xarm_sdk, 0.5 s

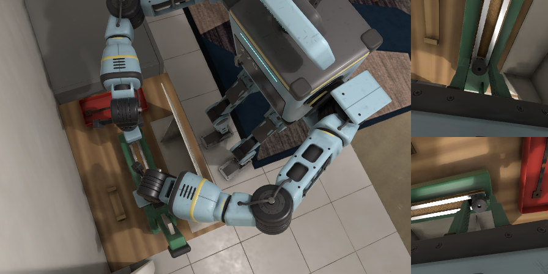R 514 -85 104, -1 1 -100, -18 -98 -1, 36. L 557 137 104, 0 2 -100, -98 18 1, 36. Base. Camera 637 288 1264, -27 -19 -94, -83 55 12
right.set_servo_cartesian([513.7, -84.6, 104.0, -179.6, 0.6, -10.1])
right.set_gripper_position(276)
left.set_servo_cartesian([557.3, 137.4, 104.2, 179.7, 1.1, -100.4])
left.set_gripper_position(276)
base.move(0.0, 0.0, 0.0)

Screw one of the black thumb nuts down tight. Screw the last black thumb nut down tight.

right.set_servo_cartesian([513.4, -84.6, 103.5, -179.4, -0.1, 53.8])
left.set_servo_cartesian([557.2, 137.3, 103.9, 181.0, 0.7, -36.5])
base.move(0.0, 0.1, 0.0)
